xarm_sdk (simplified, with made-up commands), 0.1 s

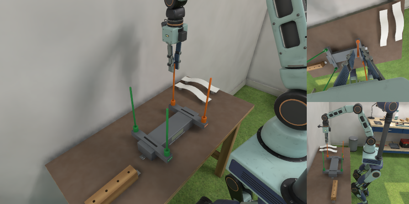R 538 7 288, -1 0 -100, 16 -99 0, 26. Base. Camera -63 535 704, 65 -44 -62, -58 -81 -4
arm.set_servo_cartesian([538.3, 7.3, 287.6, -180.0, 0.4, 9.2])
arm.set_gripper_position(159)
base.move(0.0, 0.0, 0.0)

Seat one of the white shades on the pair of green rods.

arm.set_servo_cartesian([538.6, 6.3, 318.6, -180.0, 0.4, 9.1])
arm.set_gripper_position(406)
